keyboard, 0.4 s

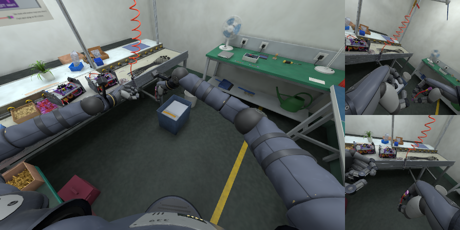R -90 432 504, -39 90 -18, -33 4 94, 0, tips 14 39 124, 17 55 125, 7 45 63, -10 43 56, -22 42 51. L -174 373 477, 83 44 35, 39 0 -92, 8, tips 18 -30 107, 18 -63 108, 6 -44 74, -9 -40 66, -21 -39 60. Base. Head 6 49. Camera 744, 0 75 66, 100 0 0

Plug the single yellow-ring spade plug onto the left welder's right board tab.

B 8 0 0.6
